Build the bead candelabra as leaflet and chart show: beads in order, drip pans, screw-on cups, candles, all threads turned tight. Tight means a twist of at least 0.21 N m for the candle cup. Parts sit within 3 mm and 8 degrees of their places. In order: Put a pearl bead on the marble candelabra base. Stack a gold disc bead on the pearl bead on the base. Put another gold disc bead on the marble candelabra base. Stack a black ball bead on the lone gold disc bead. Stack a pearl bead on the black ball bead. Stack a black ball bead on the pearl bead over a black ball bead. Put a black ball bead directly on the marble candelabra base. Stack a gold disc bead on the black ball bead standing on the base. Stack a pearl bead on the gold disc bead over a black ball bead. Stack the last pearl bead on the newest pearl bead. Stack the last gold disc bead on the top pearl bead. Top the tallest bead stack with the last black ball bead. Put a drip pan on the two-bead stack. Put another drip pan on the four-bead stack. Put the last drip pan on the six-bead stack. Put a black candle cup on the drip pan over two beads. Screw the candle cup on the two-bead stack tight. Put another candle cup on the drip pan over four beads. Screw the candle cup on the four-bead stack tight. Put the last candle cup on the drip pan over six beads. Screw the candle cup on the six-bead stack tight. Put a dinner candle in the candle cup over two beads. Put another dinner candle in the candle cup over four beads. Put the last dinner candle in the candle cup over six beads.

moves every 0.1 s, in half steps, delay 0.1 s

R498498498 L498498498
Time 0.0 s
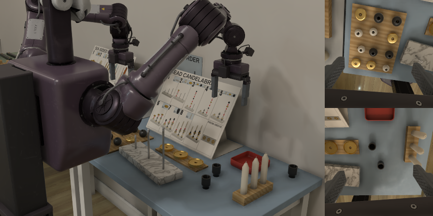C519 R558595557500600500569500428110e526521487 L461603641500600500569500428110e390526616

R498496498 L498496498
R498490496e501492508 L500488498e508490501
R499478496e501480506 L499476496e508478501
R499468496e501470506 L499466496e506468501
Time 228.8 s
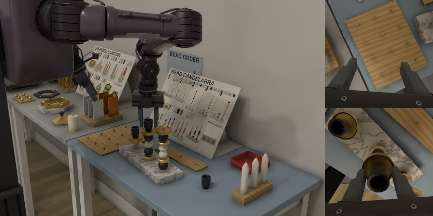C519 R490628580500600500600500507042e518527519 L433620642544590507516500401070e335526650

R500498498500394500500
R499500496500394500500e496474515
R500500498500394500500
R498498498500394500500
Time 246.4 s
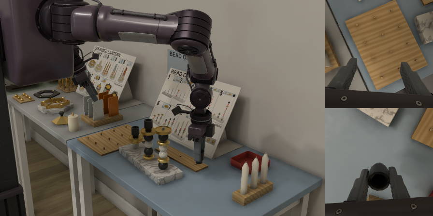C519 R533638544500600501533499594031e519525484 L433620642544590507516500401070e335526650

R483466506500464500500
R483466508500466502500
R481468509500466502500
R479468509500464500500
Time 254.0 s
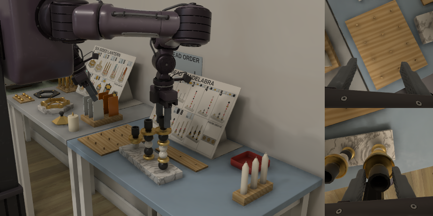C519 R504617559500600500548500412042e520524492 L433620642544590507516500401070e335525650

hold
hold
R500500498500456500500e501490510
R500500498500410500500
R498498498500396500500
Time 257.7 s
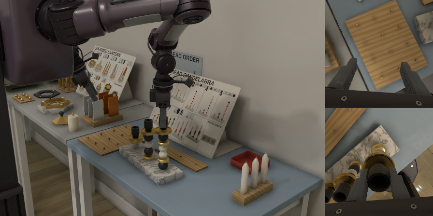C519 R504617559500600500498500400031e519510498 L433620642544590507516500401070e335526650

R499500496500500500490
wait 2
R499500496500546500500
R499500496500592500500
R499500496500604500500
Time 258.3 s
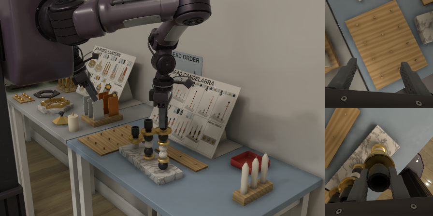C519 R504617559500600500464499407031e520512497 L433620642544590507516500401070e335526650

R499500496500606500500
R499500496500606500500e501512496
R499500496500606500500
R499500496500606498500
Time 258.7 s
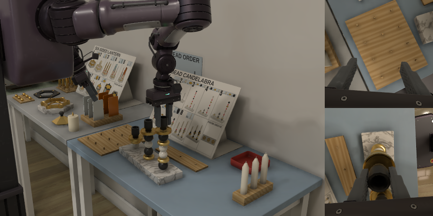C519 R504617559500600500404500472031e520515495 L433620642544590507516500401070e335526650

R499500496500606498500
R499500496500606500500e501510496
R499500496500606500500
R499500496500604498500
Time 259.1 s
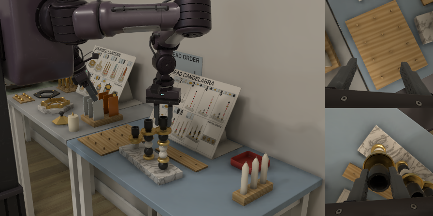C519 R504617559500600500409500542031e520519494 L433620642544590507516500401070e335526650

R499500496500606500500
R499500496500606500500
R498500496500606498500e500508502 Le506500503
R498500496500606500500
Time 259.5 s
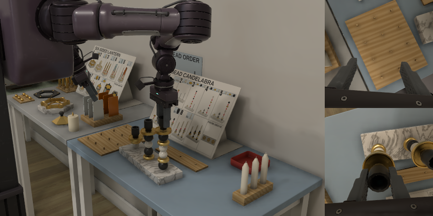C519 R504617559500600500469500595031e520522492 L433620642544590507516500401070e335526650

R498500496500606500500
R498500496500606500500
R498500496500606500500e501494508
R498500496500604500500
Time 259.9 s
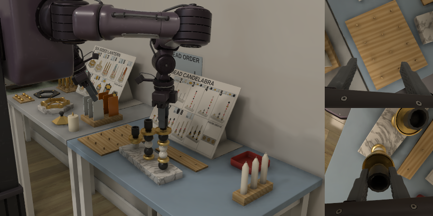C519 R504617559500600500548500588031e520523492 L433620642544590507516500401070e335525650

R498500498500604500500e501502506
R498500498500606500500e501500508
R498500498500606500500e501492510
R500500498500606500500
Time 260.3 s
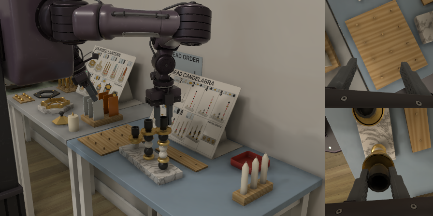C519 R504618559500600500597500526031e520522492 L433620642544590507516500401070e335526650

R500500498500606500500e501506504
R500500498500606500500e501498508
R500500498500606500500e501494508
R500500498500606500500
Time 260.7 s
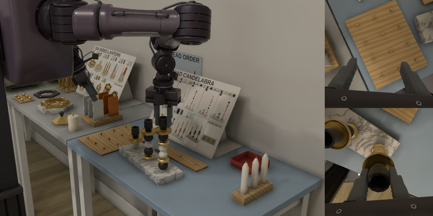C519 R504618559500600500585500447031e520522493 L433620642544590507516500401070e335526650

R500500498500600500511e500508502
R500500498500564500500
R500500498500526500500
R500498498500508500500
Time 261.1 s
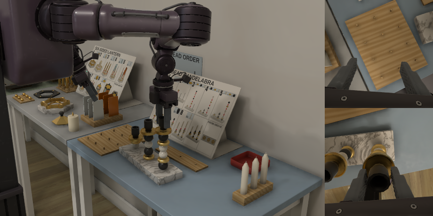C519 R504618559500600500549500413042e520524492 L433620642544590507516500401070e335526650

hold
hold
hold
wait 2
R499500496500454500500
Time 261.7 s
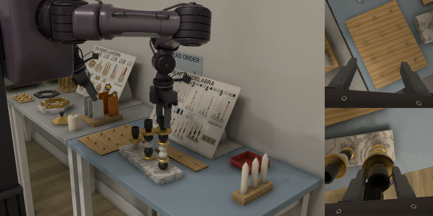C519 R504618559500600500548500413042e520524492 L433620642544590507516500401070e335526650

R499500496500408500500
R498498498500396500500e501484508
R498498498500396500500
R500498498500394500500
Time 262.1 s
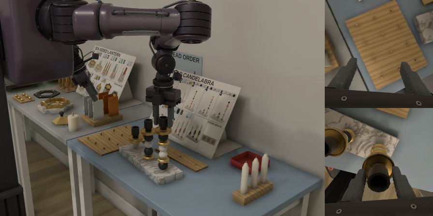C519 R504617559500600500595500469042e520521493 L433620642544590507516500401070e335526650

R500500498500394500500e501484506
R500500498500394500500
R500498498500394500500
R498498498500394500500
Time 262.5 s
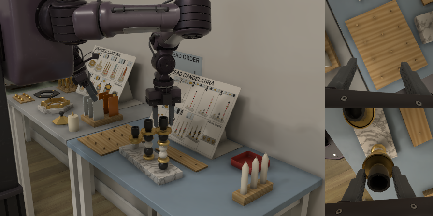C519 R504618559500600500588500548042e520518494 L433620642544590507516500401070e335526650

R498500496500394500500e499482510
R499500496500394500500
R500498498500394500500
R498498498500394500500
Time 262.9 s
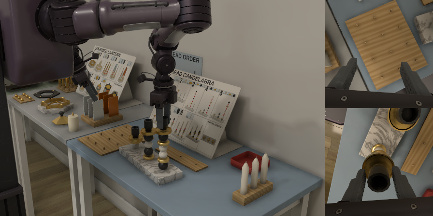C519 R504618559500600500514500599042e520515495 L433620642544590507516500401070e335526650

R498498498500394500500e499482508
R500500498500394500500
R500500498500394500500
R499498496500394500500e500500500
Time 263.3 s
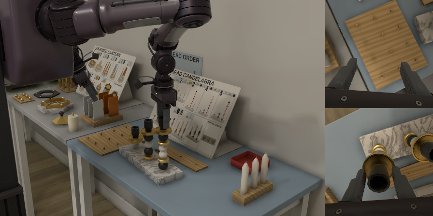C519 R504618559500600500446500584042e520512497 L433620642544590507516500401070e335526650

R499498496500394502500
R499500496500394502500
R500500498500394500500e502504500
R498498498502394500500
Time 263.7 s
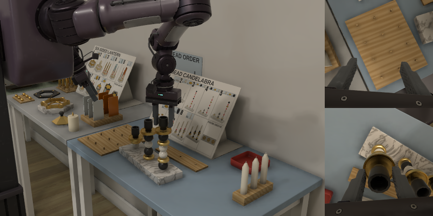C519 R504618559500600500401500517042e520512497 L433620642544590507516500401070e335526650

R500500498500396500500
R500500498500394500500e501502504
R500498498500394500500
R499498496500396500500
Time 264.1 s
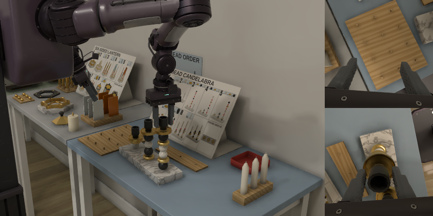C519 R504618559500600500420500440042e520512497 L433620642544590507516500401070e335526650

R498498496500394500500e500504502
R498498498500394500500
R500500498500402500482
R500500498500436500500
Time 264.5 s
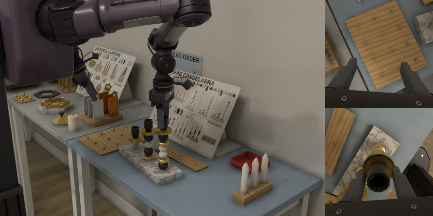C519 R504618559500600500486500401042e520511497 L433620642544590507516500401070e335526650

R500500498500474500500
R499498496500492500500
hold
hold
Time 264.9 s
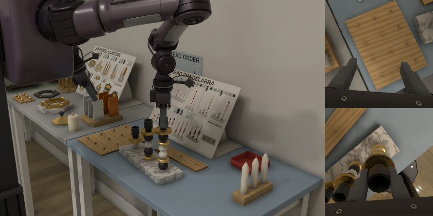C519 R504618559500600500499500400031e520510497 L433620642544590507516500401070e335526650

hold
hold
R499498496500546500490
R499498496500592500500
R499498496500606500500
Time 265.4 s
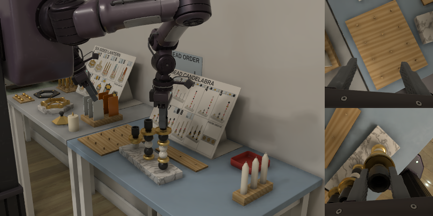C519 R504618559500600500465500406031e520512496 L433620642544590507516500401070e335526650

R499498496500606500500e502514498
R500498498500606500500
R500498498500606500500
R500498498500606500500
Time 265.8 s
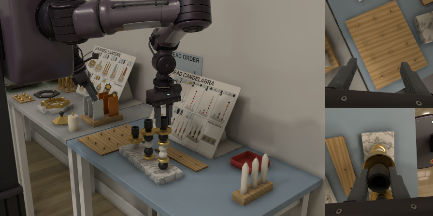C519 R504618559500600500408500462031e520516495 L433620642544590507516500401070e335525650

R499498496500606500500e500514498
R499498496500606500500
R499498496500606500500
R499498496500606498500e500508502
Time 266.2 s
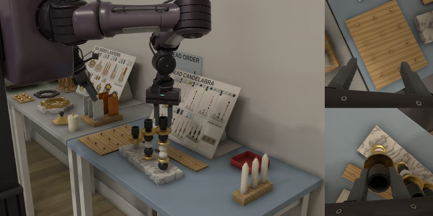C519 R504618559500600500409500542031e520520493 L433620642544590507516500401070e335526650

R500498498500606498500
R500498498500606500500
R499498496500606500500
R499498496500606498500
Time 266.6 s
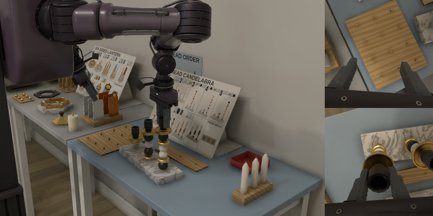C519 R504618559500600500478500598031e520522492 L433620642544590507516500401070e335526650

R499498496500606498500e500510502
R499498496500606498500
R499498496500606500500e501494508
R499498496500606500500
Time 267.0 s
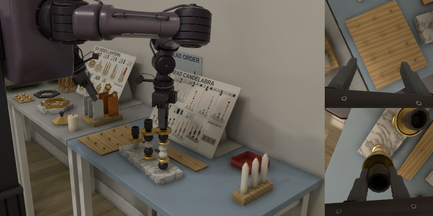C519 R504618559500600500547500588031e520523492 L433620642544590507516500401070e335526650

R499498496500606498500e501500506
R499498496500606500500e501498506
R499498496500606500500e501492510
R499498496500606500500
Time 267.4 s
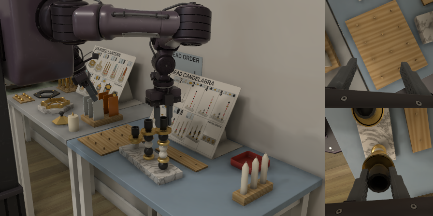C519 R504618559500600500597500525031e520523492 L433620642544590507516500401070e335526650

R499498496500606500500e500506502
R499498496500606500500e501496508
R499498496500606500500e501490510
R499498496500606500500
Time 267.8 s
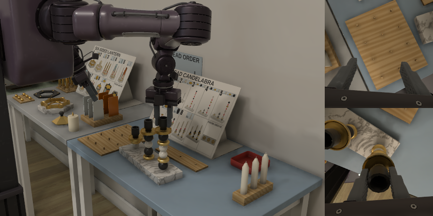C519 R504618559500600500579500438031e520522492 L433620642544590507516500401070e335526650

R499498496500598500511
R499498496500564500500
R499498496500526500500
hold
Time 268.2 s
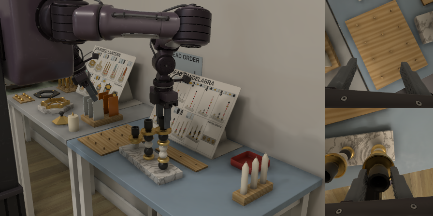C519 R504618559500600500549500413042e520524492 L433620642544590507516500401070e335526650

hold
R498500498500500500500
hold
hold
hold
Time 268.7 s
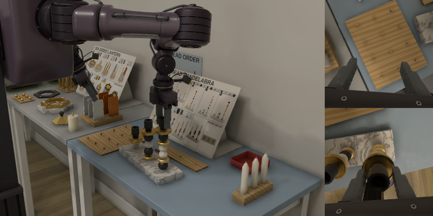C519 R504618559500600500548500412042e520525492 L433620642544590507516500401070e335526650

R500498498500454500500e501488508
R500498498500410500500
R498498498500396500500
R498500498500394500500e501488508
